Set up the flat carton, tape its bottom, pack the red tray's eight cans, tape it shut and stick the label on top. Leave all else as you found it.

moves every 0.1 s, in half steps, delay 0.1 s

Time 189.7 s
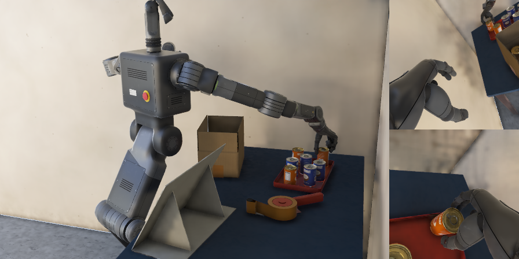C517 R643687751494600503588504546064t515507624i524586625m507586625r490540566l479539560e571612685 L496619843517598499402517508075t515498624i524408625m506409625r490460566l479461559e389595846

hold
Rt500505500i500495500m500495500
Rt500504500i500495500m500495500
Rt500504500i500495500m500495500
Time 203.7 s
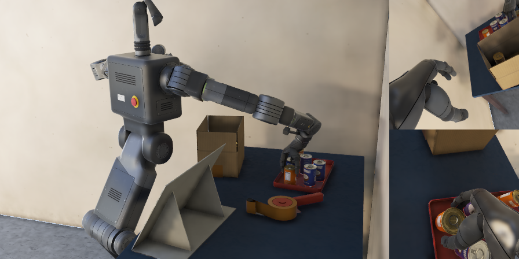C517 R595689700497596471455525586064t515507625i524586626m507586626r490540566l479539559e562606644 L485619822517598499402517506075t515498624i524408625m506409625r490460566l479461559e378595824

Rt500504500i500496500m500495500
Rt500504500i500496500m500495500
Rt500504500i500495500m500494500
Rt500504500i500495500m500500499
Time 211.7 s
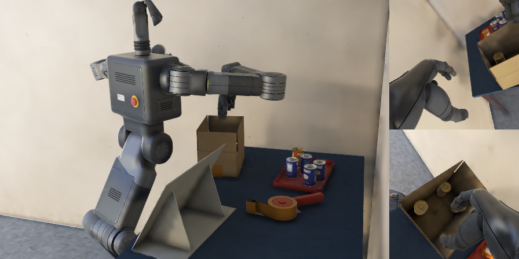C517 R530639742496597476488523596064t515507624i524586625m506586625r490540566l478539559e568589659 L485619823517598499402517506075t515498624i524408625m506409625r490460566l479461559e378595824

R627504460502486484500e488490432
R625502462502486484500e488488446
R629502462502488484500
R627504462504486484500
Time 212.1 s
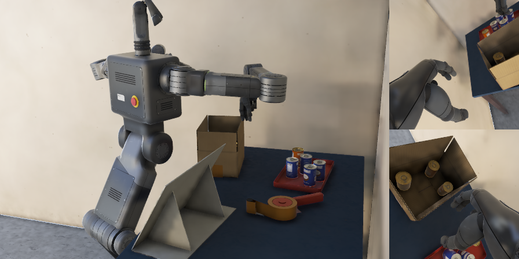C517 R556640735508597478481523596064t515507624i524586625m506586625r490540566l478539559e566587646 L485619822517598499402517506075t515498624i524408625m506409625r490460566l479461559e378595824

R627502460504486484500
R623506462502486484500
R619512463502488484500
R602530469502490486500
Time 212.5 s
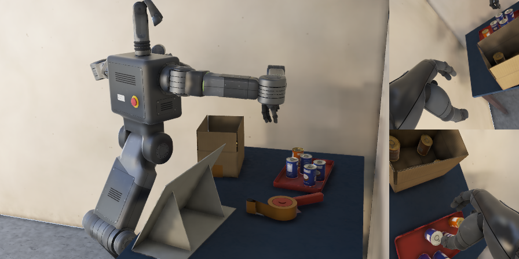C517 R581641728519596481475523594064t515507624i524586625m506586625r490540566l478539559e564587639 L485619822517598499402517506075t515498624i524408625m506409625r490460566l479461559e378595824

R579550475503492488500
R552580484501494492500e501520508
R529602491501496494500e502526514
R512620497e502534518
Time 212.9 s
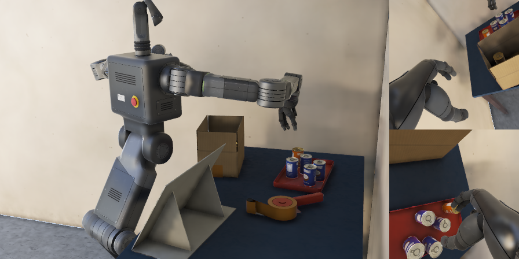C517 R599651723527595484472524593064t515507624i524586625m506586625r490540566l478539559e563591639 L485619822517598499402517506075t515498624i524408625m506409625r490460566l479461559e378595824

R502620498
R498582498
hold
R498500500
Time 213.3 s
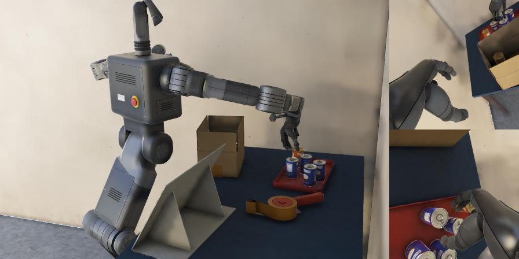C517 R601673722528595484471524593064t515507624i524586625m506586625r490540566l478539559e564597643 L485619823517598499402517506075t515498624i524408625m506409625r490460566l479461559e378595824

hold
R498498500
hold
hold
R498498502
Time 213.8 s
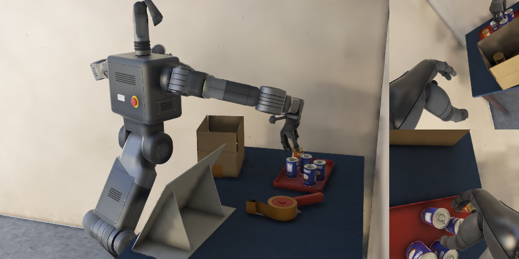C517 R601673722529594484471524593064t515507624i524586625m506586625r490540566l478539559e563598643 L485619822517598499402517506075t515498624i524408625m506409625r490460566l479461559e378595824

hold
hold
hold
R500536500
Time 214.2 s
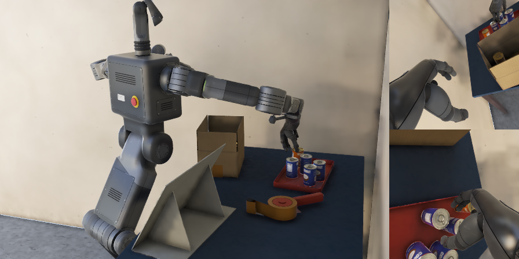C517 R600673722529594484471524593064t515507624i524586625m506586625r490540566l478539559e563598643 L485619822517598499402517506075t515498624i524408625m506409625r490460566l479461559e378595824

R500572498
R498584498
R500564498
R500536500
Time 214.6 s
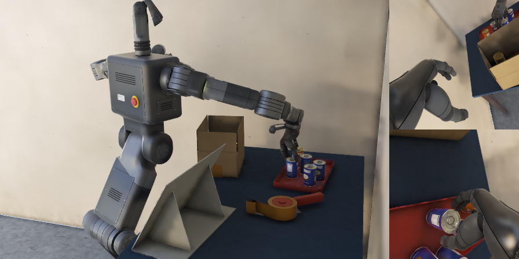C517 R601686723529595484471524593064t515507624i524586625m506586625r490540566l478539559e563602646 L485619822517598499402517506075t515498624i524408625m506409625r490460566l479461559e378595824

hold
hold
hold
hold
R498498498
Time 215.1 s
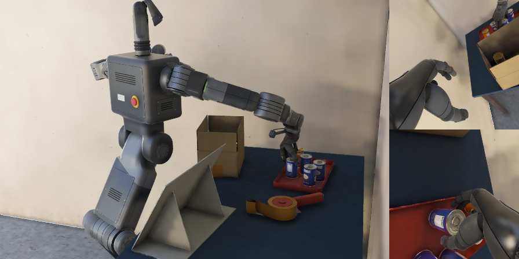C517 R601689723529594484471524593064t515507624i524586625m506586625r490540566l478539559e563605647 L485619822517598499402517506075t515498624i524408625m506409625r490460566l479461559e378595824

R498496498
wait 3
Rt500503500i500497500m500497500
Rt500505500i500495500m500495500
Rt500505500i500495500m500495500
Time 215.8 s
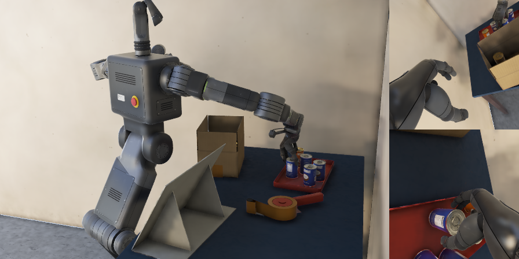C517 R600689722529594484471524593063t515508624i524586625m506586625r490540566l478539559e563605647 L485619822517598499402517506075t515498624i524408625m506409625r490460566l479461559e378595824

Rt500505500i500495500m500495500
Rt500504500i500495500m500495500
Rt500504500i500495500m500495500
Rt499500500i499500500m500499500
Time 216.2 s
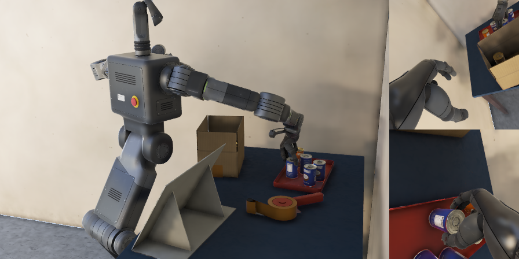C517 R600689722529594484471524593051t515513624i524579625m506579626r490540566l478539559e563605647 L485619822517598499402517506075t515498624i524408625m506409625r490460566l479461559e378595824

Rt500509499i499497500m500497499r500500499
Rt501518497i499493499m500493498r500500497l501500497
Rt502524496i499489499m500489497
R500490498i499489498r500500497
R500446498t501524496i499487498m500487497r500500497l501501498
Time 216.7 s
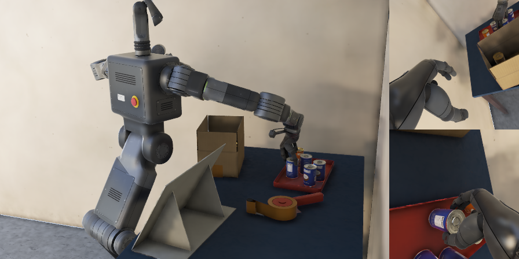C517 R600689722529594484471524593048t515515624i524579625m506578625r490540564l479539557e563605647 L485619822517598499402517506075t515498624i524408625m506409625r490460566l479461559e378595824

R500394500t501523496i499486498l501501498e506452479
R500360502m499487497r500500497l500500498e505440472
R496356500i499487498l500500498e503448476
R498358500r500501497l500500498e499452476
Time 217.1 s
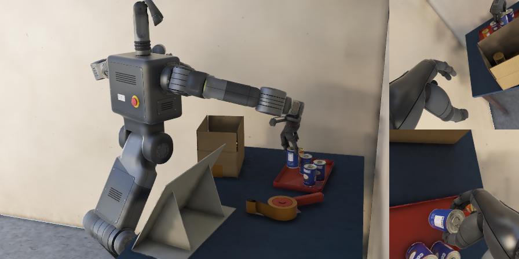C517 R601673722529594484471524593048t515515624i524578625m506577625r490540561l479540554e563597643 L485619822517598499402517506075t515498624i524408625m506409625r490460566l479461559e378595824

R498360500e500456484
R494364501r500501498l500501498e503458494
R488370503e501460494
R471388509500502502500
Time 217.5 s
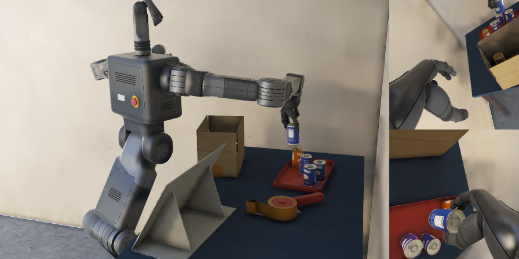C517 R600646722529594484471524593048t515515624i524578625m506577625r490541558l479540552e563588639 L485619822517598499402517506075t515498624i524408625m506409625r490460566l479461559e378595824

R452412517r500501499l500501499
R425442526
R403464535
R385482541500502500500t502524495r499502499
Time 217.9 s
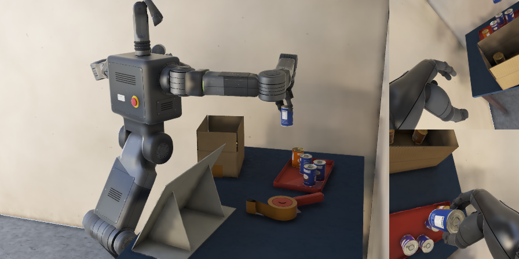C517 R592628725528595484472524593048t515515624i524578625m506577625r490542556l478542551e564583639 L485619822517598499402517506075t515498624i524408625m506409625r490460566l479461559e378595824

R374494544
R370498545e512492538
R370500545e514488552
R370500545500502500500
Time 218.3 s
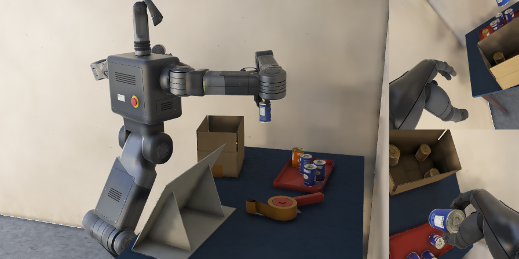C517 R568626734528594484473524593048t515515624i524578625m506577625r490543556l478542551e565582643 L485619822517598499402517506075t515498624i524408625m506409625r490460566l479461559e378595824

R370502545
R378506542
R391522538500502502500
R427560524
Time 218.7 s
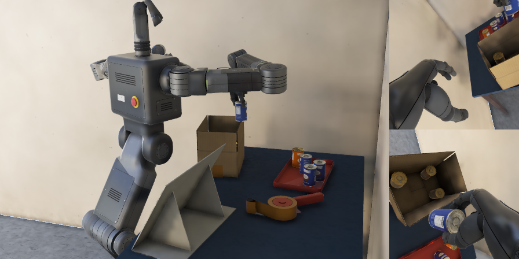C517 R543627743529594483474524593048t515515624i524578625m506577626r490543556l478542551e568581658 L485619823517598499402517506075t515498624i524408625m506409625r490460566l479461559e378596824

R465596510
R490620499
R503628492e493564495
R512624485e492558479
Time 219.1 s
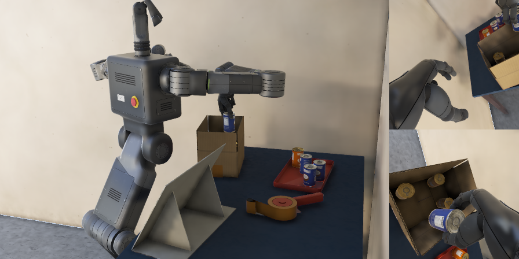C517 R533644747528594483474525593048t515515624i524578625m506577626r490543556l478542551e568590666 L484619823517598499402517506075t515498624i524408625m506409625r490460566l479461559e378596824

R518614480e491550473
R514602483e490548479
R505596491e489546493
R500584498e488544503
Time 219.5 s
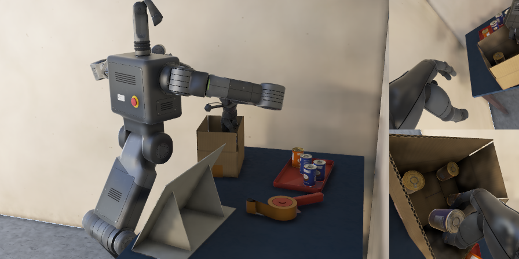C517 R536667744528595483474525593048t515515624i524578625m506577626r490543556l478542551e567600663 L485619823517598499402517506075t515498624i524408625m506409625r490460566l479461559e378595824

R500580498e489540505
R500564498
R498548498
R498524500
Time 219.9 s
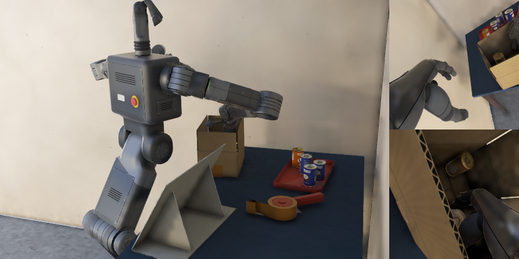C517 R536684744528594483474525593048t515515624i524578625m506577626r490543556l478542551e564609664 L485619823517598499402517506075t515498624i524408625m506409625r490460566l479461559e378595824

hold
R500498498
hold
hold
Rt501512498i499493499m500494498
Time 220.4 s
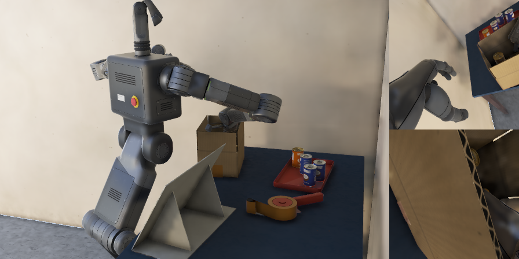C517 R536687744528595483474524593048t515515624i524578625m506577626r490543556l478542551e564610664 L485619823517598499402517506075t515498624i524408625m506409625r490460566l479461559e378595824

Rt501500500i500499500m500499500
Rt500499500i500501500m500501500
Rt500499500i500502500m500502500
Rt499499500i500502500m500502500
R500498498t499498500i500503500m500503500
Rt499493500i500506500m500507500r500498504l500499503
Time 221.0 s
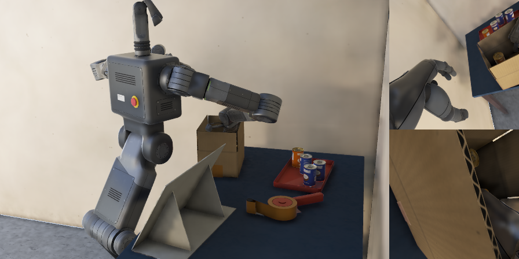C517 R536687744528595483474524594053t516513624i524581625m506580626r490543556l478542551e564610664 L485619823517598499402517506075t515498624i524408625m506409625r490460566l479461559e378595824

Rt500495500
Ri499503500r500498507l501498506
Rr500500504l501499503
R500472498r500500504l500500503
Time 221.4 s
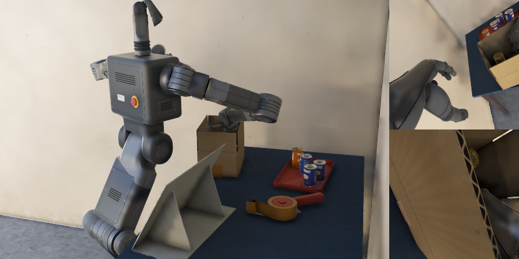C517 R536687744528595483474524594064t515507624i524586625m506586626r490541560l478540554e564610664 L485619823517598499402517506075t515498624i524408625m506409625r490460566l479461559e378595824

R500422500l500500502
R500380502r500500502
R496364502r500500502e518430498
R494364501500500500500l501500501e516428502
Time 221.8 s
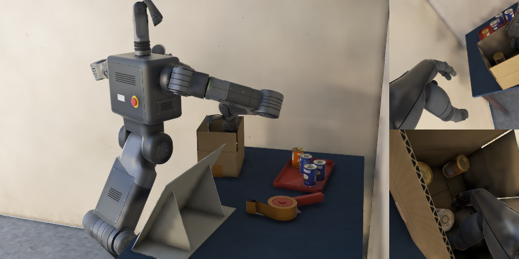C517 R536675744528595483474524594065t515507624i523587625m506587626r490541564l478540558e566605663 L485619823517598499402517506075t515498624i524408625m506409625r490460566l479461559e378595824

R494364503r500499501e511432507
R506376503500504502500e508438501
R528398505502512502500l500499501e505448493
R562428507505524507500
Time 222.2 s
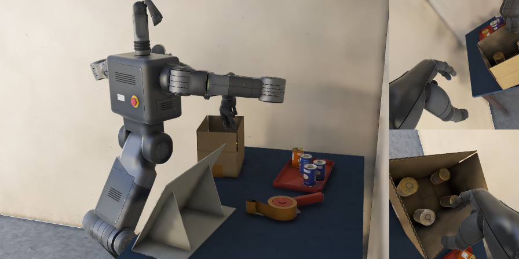C517 R535648745528595484475524594065t515507624i523587625m506587626r490540566l479540559e568591663 L485619823517598499402517506075t515498624i524408625m506409625r490460566l479461559e378595824

R598462509509536509500
R626488510511546511500
R638498510513550512500
R638500510513552512500
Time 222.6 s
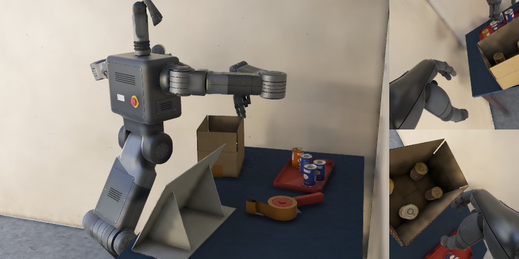C517 R552639747519597483495518598065t515507624i523587625m506587626r490540566l478539560e568587657 L484619823517598499402517506075t515498624i524408625m506409625r490460566l479461559e378595824

R638500510515552512500e497502488
R636500512515550512500
R634500509513550510500
R632504509513550510500
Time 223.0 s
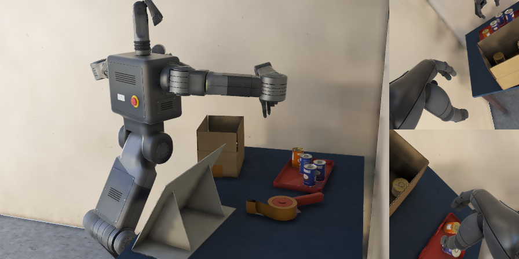C517 R578639750504599488528510595065t515507624i523587625m506587626r490540566l478539560e567588654 L485619823517598499402517506075t515498624i524408625m506409625r490460566l479461559e378595824

R628508511513548510500
R614520509511542509500
R594538509509536507500
R568566506507526505500e500524532
